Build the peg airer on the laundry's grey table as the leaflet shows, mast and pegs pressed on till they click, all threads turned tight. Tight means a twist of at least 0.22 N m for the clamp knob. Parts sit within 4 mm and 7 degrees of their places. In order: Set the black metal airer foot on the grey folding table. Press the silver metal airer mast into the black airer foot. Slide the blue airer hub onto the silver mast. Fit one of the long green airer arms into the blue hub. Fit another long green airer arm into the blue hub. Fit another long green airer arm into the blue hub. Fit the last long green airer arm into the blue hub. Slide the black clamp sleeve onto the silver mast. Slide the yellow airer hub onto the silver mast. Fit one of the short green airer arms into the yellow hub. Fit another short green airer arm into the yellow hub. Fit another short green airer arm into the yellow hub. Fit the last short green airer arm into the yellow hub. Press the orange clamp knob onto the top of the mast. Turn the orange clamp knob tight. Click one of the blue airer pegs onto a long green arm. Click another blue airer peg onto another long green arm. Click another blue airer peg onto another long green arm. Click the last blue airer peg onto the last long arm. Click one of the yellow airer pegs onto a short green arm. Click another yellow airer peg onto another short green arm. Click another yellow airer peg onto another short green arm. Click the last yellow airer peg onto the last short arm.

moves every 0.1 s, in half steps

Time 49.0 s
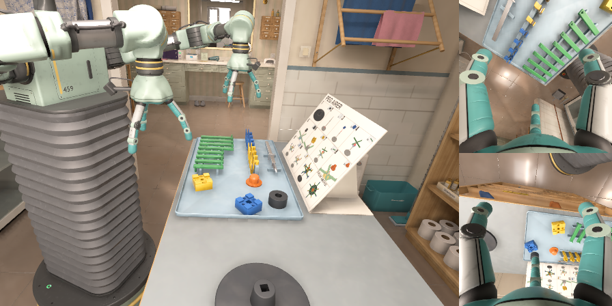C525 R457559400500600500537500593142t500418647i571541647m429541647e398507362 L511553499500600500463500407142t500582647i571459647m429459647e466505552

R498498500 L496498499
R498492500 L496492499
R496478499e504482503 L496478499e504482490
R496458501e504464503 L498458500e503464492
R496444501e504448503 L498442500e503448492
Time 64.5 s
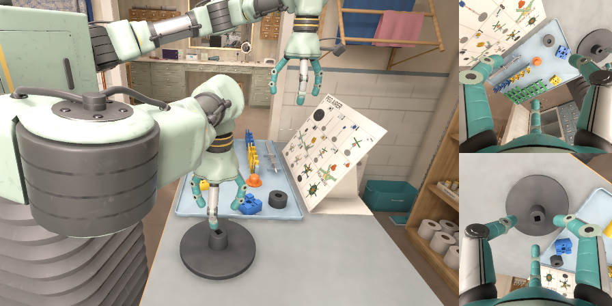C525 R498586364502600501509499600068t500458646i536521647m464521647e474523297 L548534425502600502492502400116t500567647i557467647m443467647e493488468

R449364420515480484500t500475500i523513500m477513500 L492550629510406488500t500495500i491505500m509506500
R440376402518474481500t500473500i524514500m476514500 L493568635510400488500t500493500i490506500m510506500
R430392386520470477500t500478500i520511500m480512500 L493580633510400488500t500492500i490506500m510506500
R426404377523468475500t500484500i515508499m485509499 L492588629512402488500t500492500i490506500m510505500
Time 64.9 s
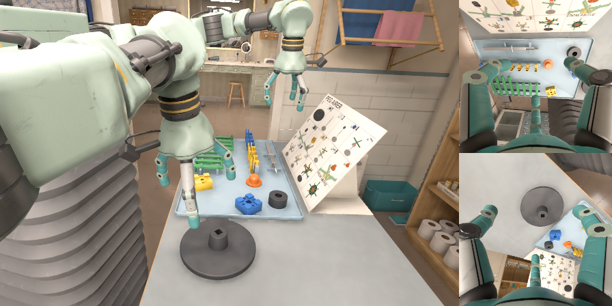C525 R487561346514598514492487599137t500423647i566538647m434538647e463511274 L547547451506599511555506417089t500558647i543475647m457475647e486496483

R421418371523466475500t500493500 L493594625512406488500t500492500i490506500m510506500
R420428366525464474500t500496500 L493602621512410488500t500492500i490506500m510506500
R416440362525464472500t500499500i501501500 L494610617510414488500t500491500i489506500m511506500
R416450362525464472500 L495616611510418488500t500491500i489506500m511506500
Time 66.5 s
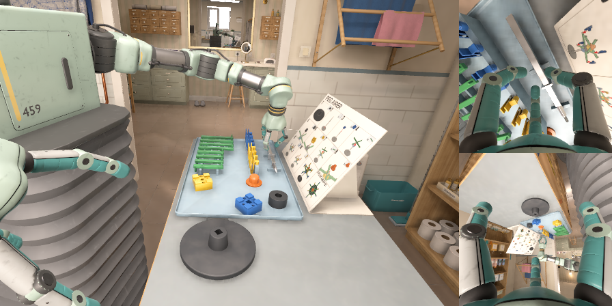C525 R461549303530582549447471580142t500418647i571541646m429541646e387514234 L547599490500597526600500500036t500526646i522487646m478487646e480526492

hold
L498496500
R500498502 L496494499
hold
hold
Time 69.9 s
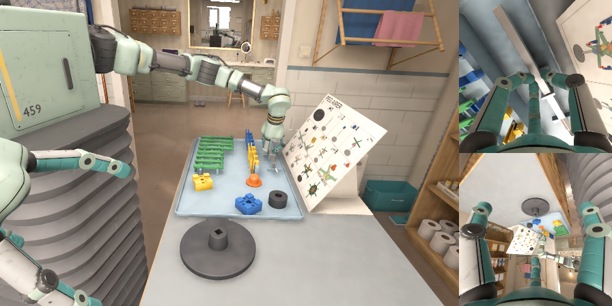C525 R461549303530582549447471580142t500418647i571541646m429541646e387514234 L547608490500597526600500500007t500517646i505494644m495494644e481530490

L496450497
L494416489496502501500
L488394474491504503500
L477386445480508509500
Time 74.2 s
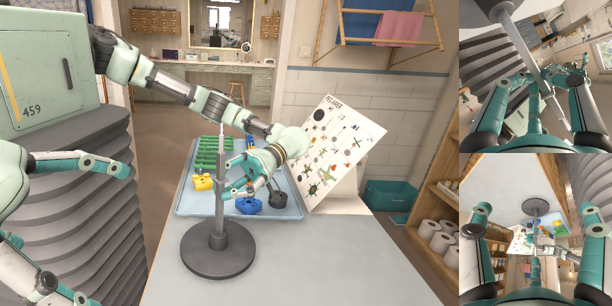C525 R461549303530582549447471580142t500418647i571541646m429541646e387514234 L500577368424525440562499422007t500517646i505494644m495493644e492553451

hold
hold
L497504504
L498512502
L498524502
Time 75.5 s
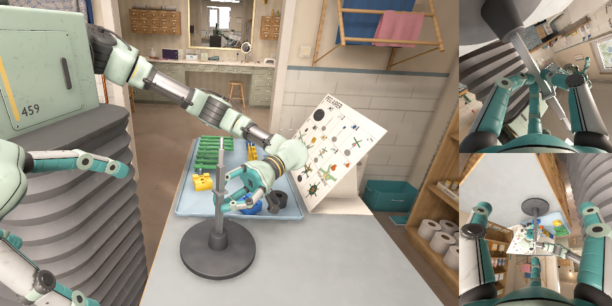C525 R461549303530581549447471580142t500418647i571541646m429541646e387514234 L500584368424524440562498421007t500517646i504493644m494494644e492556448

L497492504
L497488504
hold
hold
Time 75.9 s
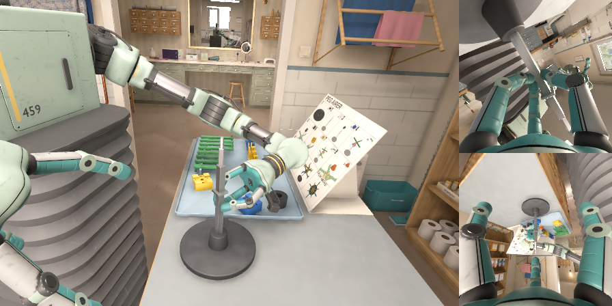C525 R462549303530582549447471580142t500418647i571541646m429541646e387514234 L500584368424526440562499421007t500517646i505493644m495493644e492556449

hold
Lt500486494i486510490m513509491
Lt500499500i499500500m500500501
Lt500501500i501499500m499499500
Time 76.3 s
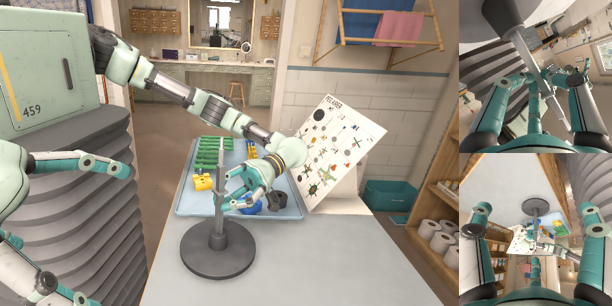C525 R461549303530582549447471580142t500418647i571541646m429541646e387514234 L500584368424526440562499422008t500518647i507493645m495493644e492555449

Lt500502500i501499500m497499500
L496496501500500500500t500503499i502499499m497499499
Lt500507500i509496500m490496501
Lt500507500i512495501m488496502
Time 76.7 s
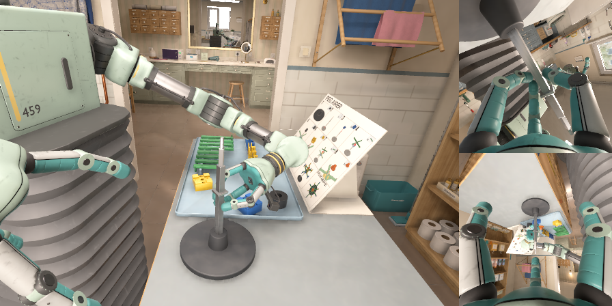C525 R461549303530581549447471580142t500418647i571541646m429541646e387514234 L500583368424525440562499422016t500522646i510491645m491491644e492555449

Lt500503500i510497501m489497502
Lt500498500i506499501
Lt500497500
Lm498500501
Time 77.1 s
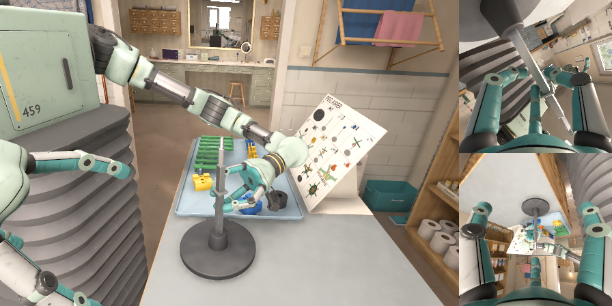C525 R461549303530582549447471580142t500418647i571541646m429541646e387514234 L500583368424525440562499422030t500524647i520488646m481488646e492555449

hold
Li501500500
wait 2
L514492515
L531486530
L551480545
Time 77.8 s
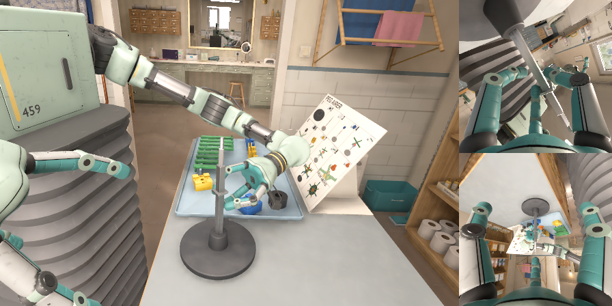C525 R461549303530581549447471580142t500418647i571541646m429541646e387514234 L502582370424525440562499422031t500524647i521488646m479488647e493554449

L558476553502498500500
L552476554514488498500
L540480552529476497500t500504500i504498500m497498500
L525490553547460496500t500513500i511494500m489494500
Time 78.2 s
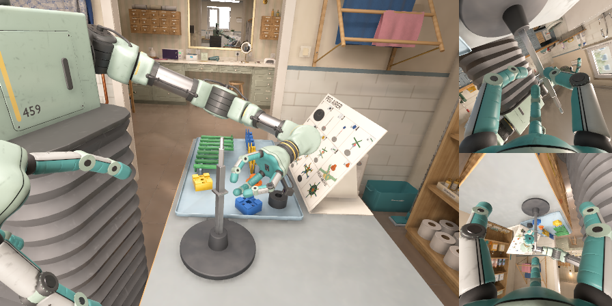C525 R461549303530581549447471580142t500418647i571541646m429541646e387514234 L512579378428531437567505426032t500524647i521488646m479488647e495547452

L519496556562446496500t500520500i518490500m482490500e468488604
L514504557574436495500t500519500i517490501m483490500
L515506555580428494500i512493500
L513512553584424494500
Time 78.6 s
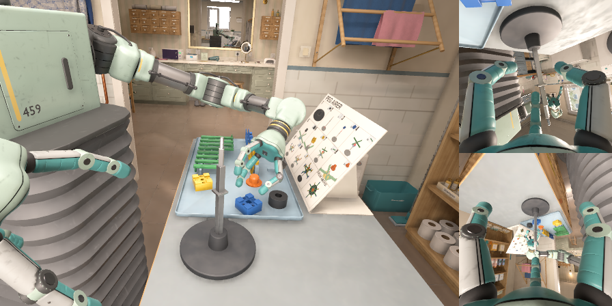C525 R461549303530582549447471580142t500418647i571541646m429541646e387514234 L516581388453560435588526460073t500545647i539478647m462478647e489544471

L511518553586422495500
L510526550588420495500
L510534548590420493500
L509540544584426494500
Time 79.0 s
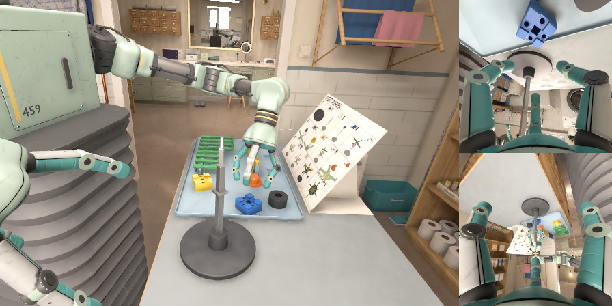C525 R461549303530582549447471580142t500418647i571541646m429541646e387514234 L519587397481590461594528520078t500547647i541477647m460477647e488536477

L508548538574434495500
L505550529556450495500
L503550519535468496500
L500536510519484497500
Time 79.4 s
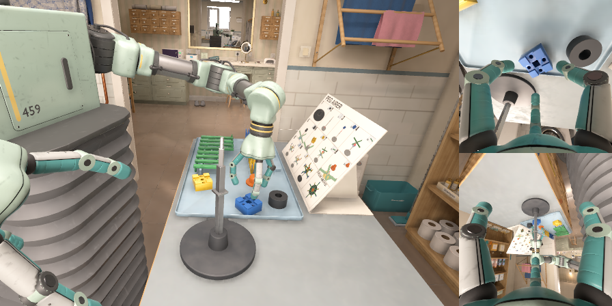C525 R461549303530582549447471580142t500418647i571541646m429541646e387514234 L521596403492599492582511556078t500547647i541477647m460477647e492534471

L499520506
hold
hold
hold
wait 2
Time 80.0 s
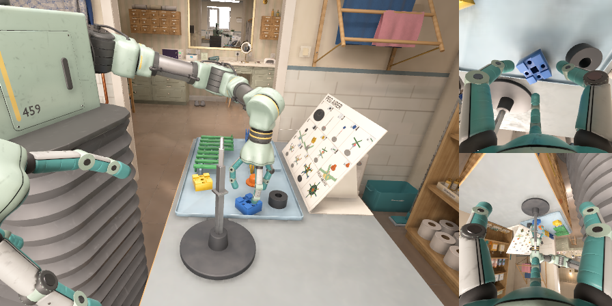C525 R461549303530582549447471580142t500418647i571541646m429541646e387514234 L521598404493600495581508559078t500547647i541477647m460477647e493534470

L498498500
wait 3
L498508502
L498520502500502500500
L498530502
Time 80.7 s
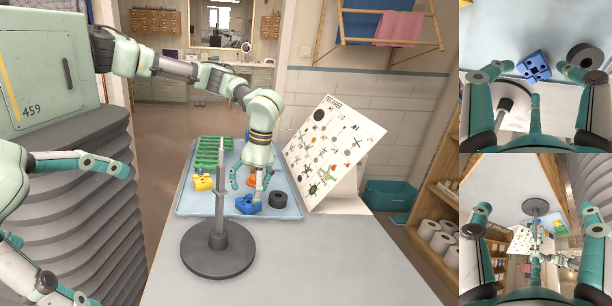C525 R461549303530582549447471580142t500418647i571541646m429541646e387514234 L521600404493600495581508558078t500547647i541477647m460477647e493535469

L498534502
L498532502
L498528502
hold
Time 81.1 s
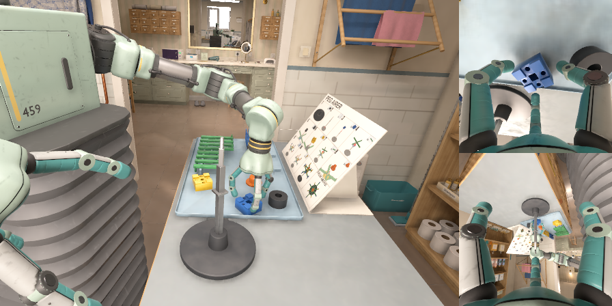C525 R461549303530582549447471580142t500418647i571541646m429541646e387514234 L521605404493600495581509558078t500547647i541477647m460477647e492539469

hold
hold
L498498502t500496500i496502500m504502500
Lt500495500
Lt500495500i496502500m505503500
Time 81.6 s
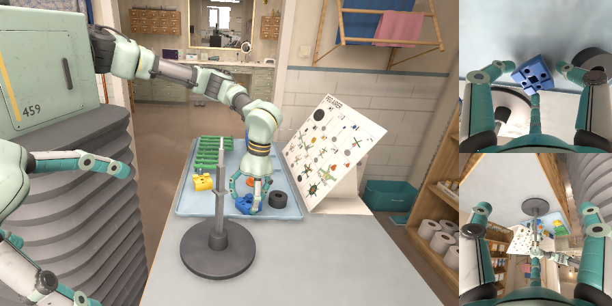C525 R461549303530582549447471580142t500418647i571541646m429541646e387514234 L521607404493600495581508558075t500545647i540477647m461477647e492539468

Lt500495500i496502500m505503500
Lt500495500i496502500m505503500
Lt500495500i496502500m505503500
Lt500495500i499500500m501501500
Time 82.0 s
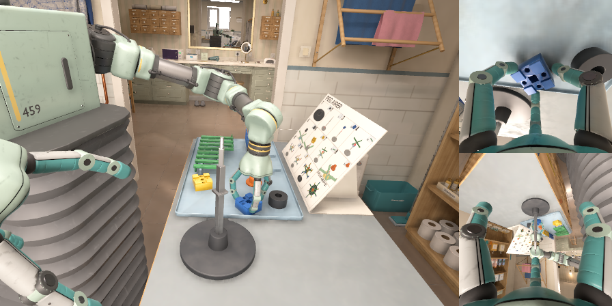C525 R461549303530582549447471580142t500418647i571541646m429541646e387514234 L521607404493600495581508558064t500539647i536480647m466480647e492539469

Lt500494500
Lt500494500
Lt500494500
Lt500494500
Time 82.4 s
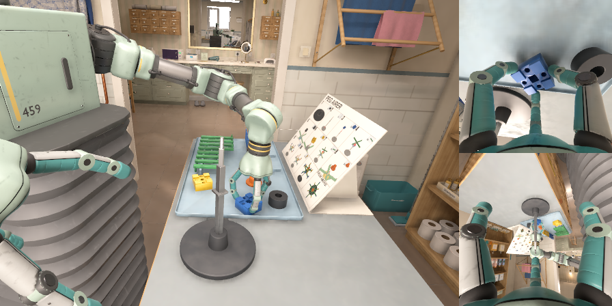C525 R461549303530582549447471580142t500418647i571541646m429541646e387514234 L521607404493600495581508558059t500532647i536479647m466481647e492539469

Lt500497499i496502499m505502499
Lt500493497i488507497m513507496
Lt500488495i480512494m521511493
Lt500486494i478512493m522512492
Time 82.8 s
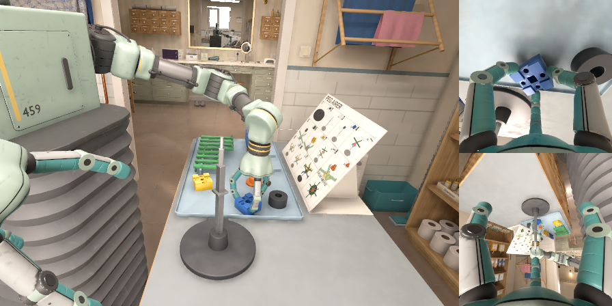C525 R461549303530582549447471580142t500418647i571541646m429541646e387514234 L521607404493600495581508558055t500529646i535481646m467482647e492539469

Lt500487495i479510493m521510493
hold
hold
L498476502
L498448500
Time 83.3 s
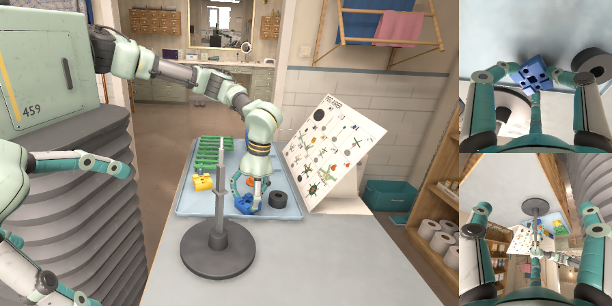C525 R461549303530582549447471580142t500418647i571541646m429541646e387514234 L521607404493600495581508558053t500528646i534482646m468483646e492539469

L498408498
L497378495500502500500i478508494m521509493
L493354491500506500500
L490344486500510502500
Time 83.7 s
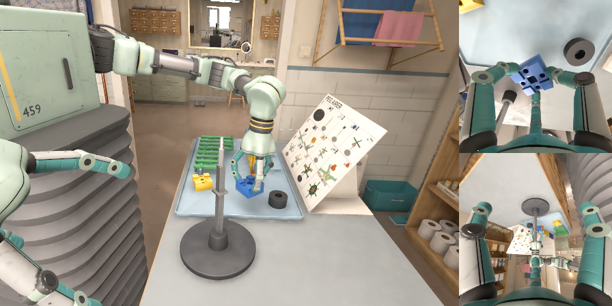C525 R461549303530582549447471580142t500418647i571541646m429541646e387514234 L521588403493600495582508557053t500527645i534481646m468483646e494528470

L484340477500516502500
L481340468500520502500
L475344455500526500500
L469350446500532500500t500489496i478509493m522508493
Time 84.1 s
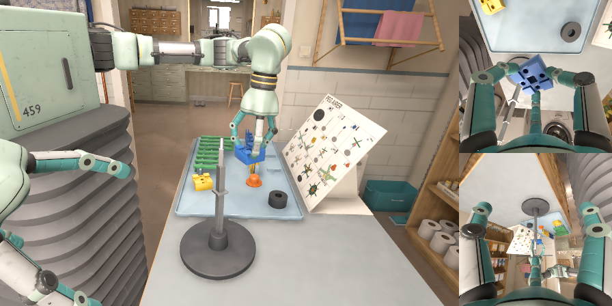C525 R461549303530582549447471580142t500418647i571541646m429541646e387514234 L518560398492600496587509548053t500527645i534481646m468483646e498512465

L461358430502540502500
L455368419502548502500
L448386404500556502500
L444406393500562502500
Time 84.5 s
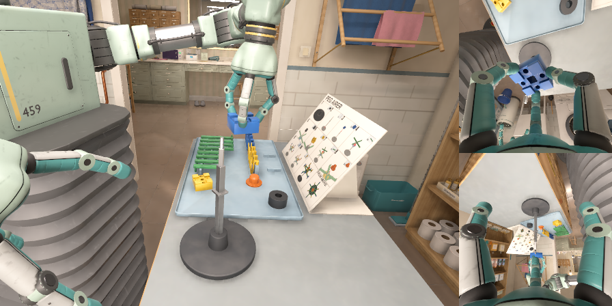C525 R461549303530582549447471580142t500418647i571541646m429541646e387514234 L512540386491600498596509526053t500527645i534481646m468483646e500494452

L444442393500562502500e508452386
L448476404500556500500e506476395
L463508435500540500500i478508493m523507493e506504428
L478524464498524500500
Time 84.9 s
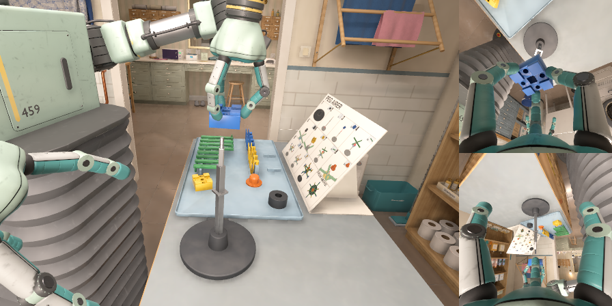C525 R461549303530581549447471580142t500418647i571541646m429541646e387514234 L502531367491600503599510489053t500527645i534481646m468482646e501488434

L492522488
L496512499
hold
hold
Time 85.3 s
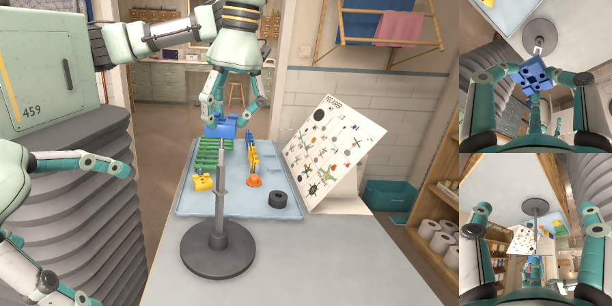C525 R461549303530582549447471580142t500418647i571541646m429541646e388514234 L501534365490600502598510484053t500527645i534481646m468482646e502490432

hold
L498512502
L499528504
L499544506
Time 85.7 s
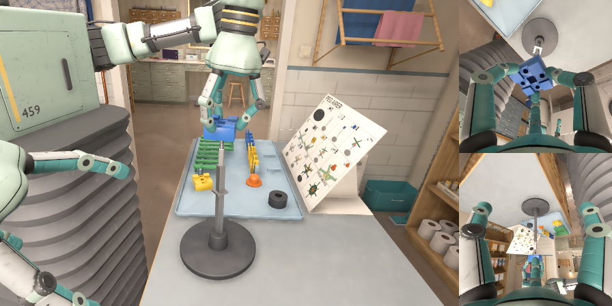C525 R461549303530581549447471580142t500418647i571541646m429541646e387514234 L501536365491600502598510484053t500527645i534481646m468482646e502492432

L499550506500504502500t500490496i477507493m523507492
L497546504500524502500
L496538499500548500500
L494528497500564500500
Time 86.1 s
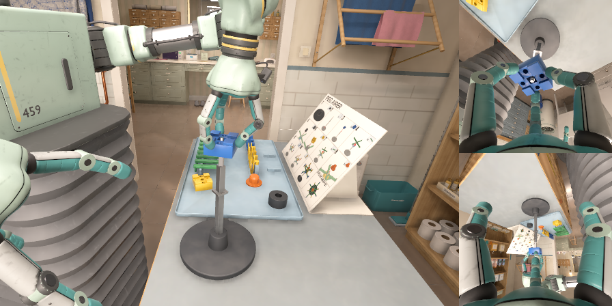C525 R461549303530582549447471580142t500418647i571541646m429541646e387514234 L501545365490599503596510472053t500527645i534480646m468482646e503497433

L494522497500570500500
L494518499500572500500
L494516499500572500500
L494518501500562500500t500491497i477507493
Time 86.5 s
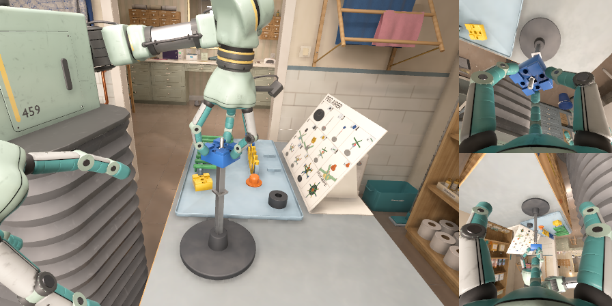C525 R461549303530581549447471580142t500418647i571541646m429541646e387514234 L500549364492599507579511439053t500527645i534480646m468481646e503495430

L496518501500548500500
L496516501498530500500
L498514502
hold
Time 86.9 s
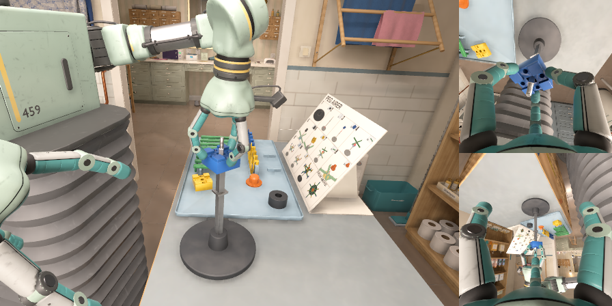C525 R461549303530582549447471580142t500418647i571541646m429541646e387514234 L500552364494599509559511420053t500527645i534480646m468481646e503495429

L497504504500500500500
hold
hold
hold
Lt500492498m523506493
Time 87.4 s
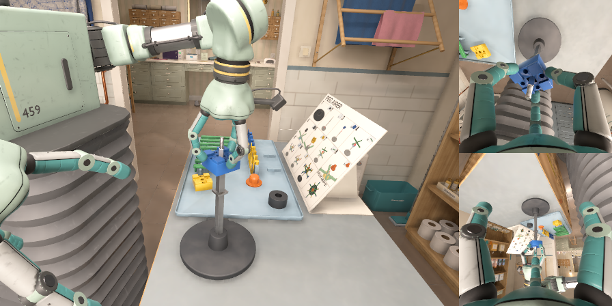C525 R461549303530581549447471580142t500418647i571541646m429541646e387514234 L500553364494599509559510420053t500527645i534480646m468481646e503496429

hold
L497496504
hold
hold
L497512504
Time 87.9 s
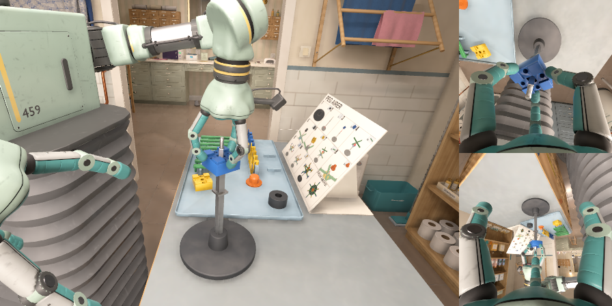C525 R461549303530581549447471580142t500418647i571541646m429541646e387514234 L500553364494599509559510420053t500527646i534480646m468481647e503496429

L497526504
L497544506
L497550504t500492497i476506493m523506492
L497552504
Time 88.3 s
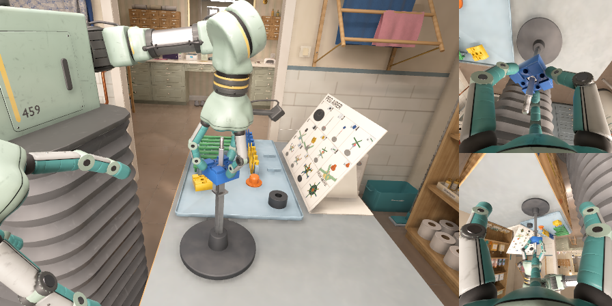C525 R461549303530581549447471580142t500418647i571541646m429541646e387514234 L500559364494599509559510420053t500527646i534480646m468481647e504500430

L497546504
L497534504
L497522504t500495498i483506495m517506495
Lt500498500i494502499m506502499
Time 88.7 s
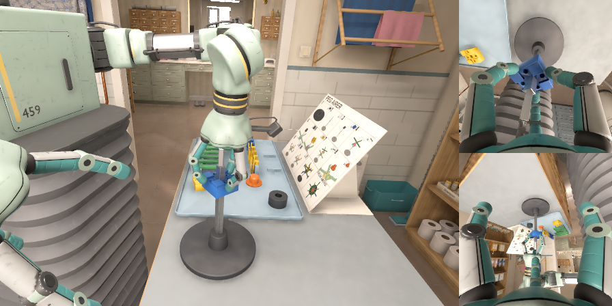C525 R461549303530582549447471580142t500418647i571541646m429541646e387514234 L500566364494599509559510420053t500527646i534480646m468481647e504505430

Lt500501500i501500500m499500500
Lt500502500i502499500m498498500
Lt500503500i502498500m498498500
Lt500504500i503497500m497497500
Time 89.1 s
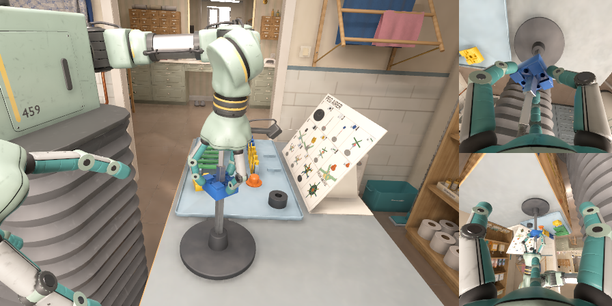C525 R461549303530581549447471580142t500418647i571541646m429541646e387514234 L500567364494599509559511420059t500530646i537479646m465480647e504505430

Lt500515500i508494500m492495500
Li507496500m494497500
Li503498500m498499500
Lt500504500i498501500
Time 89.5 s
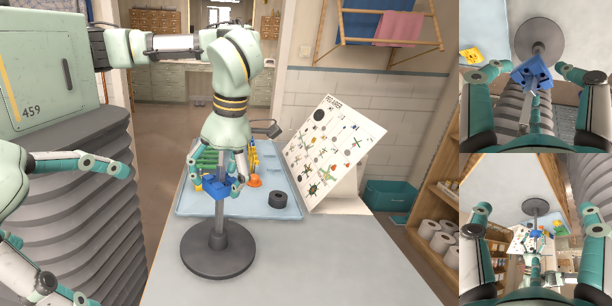C525 R461549303530581549447471580142t500418647i571541646m429541646e387514234 L500567364494599509559511420077t500544646i543475646m460477647e504505429

Li496503500
hold
hold
hold
L497476504
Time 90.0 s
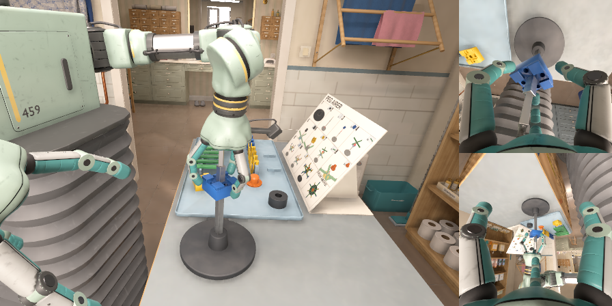C525 R461549303530581549447471580142t500418647i571541646m429541646e387514234 L500567364494599509559511420074t500545646i539478646m461477647e504505429

L497450504e498476502
L499412504
L497384504
L498376502
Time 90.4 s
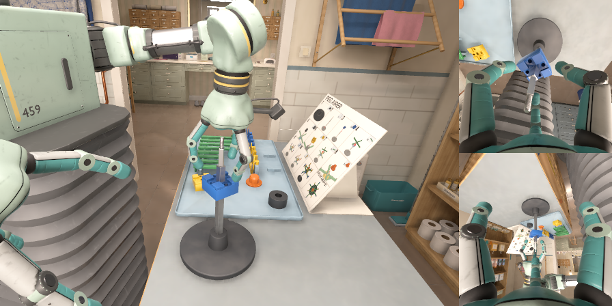C525 R461549303530581549447471580142t500418647i571541646m429541646e387514234 L500557364494599509559510420074t500545646i539478646m461477647e503497430

L497384506
L496410522500490498500
L494434548500478498500t500496500i496502500m504502500
L491462588501456496500t500488500i490506500m511506500
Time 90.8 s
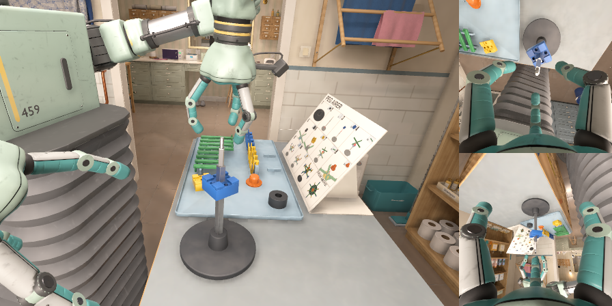C525 R461549303530581550447471580142t500418647i571541646m429541646e387514234 L500538367495600508563510423073t500544646i539478646m461478647e500486433

L487486624501438494500i490506500
L484508648503426492500t500488500i490506500m511506500e484530637
L481522657504420490500t500489500i489506500m510506500e475542644
L481530657504420490500t500497499i496502499m504503498
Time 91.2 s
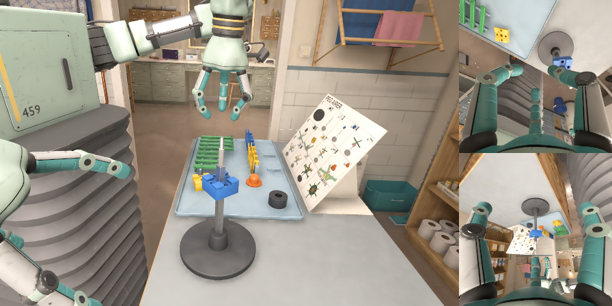C525 R461549303530582549447471580142t500418647i571541646m429541646e387514234 L498538390496600507589507454045t500530647i527485647m474485647e498489455

L479536655504420490500t500492498i490505497m511506496
L481542653503420492500t500499500i499500500m501501500
L481546653503420492500t500494499i493504498m507504498
L481550653503420492500t500500501i500500501m499499502
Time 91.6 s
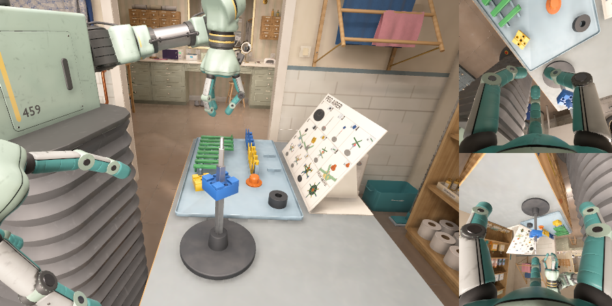C525 R461549303530581549447471580142t500418647i571541646m429541646e387514234 L495545417498600507600502501033t500525646i521488646m479488645e487498482

L482552651503422492500t500497499i496502499m504502499
L482556651505422493500t500492497i490506496m509506496
L482558649505424493500t500499500i499501500m502501500
L483562647506424491500t500503502i504498502m496498502
